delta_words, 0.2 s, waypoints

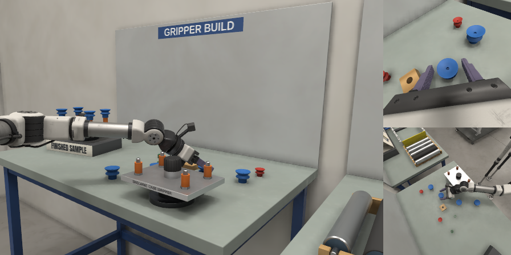R 50 295 1009, 75 58 33, 41 0 -91, 68. Base. Camera 335, 0 16 99, 100 -2 0

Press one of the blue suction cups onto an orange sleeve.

R right 0 tipaway 0 close 33 B500500500
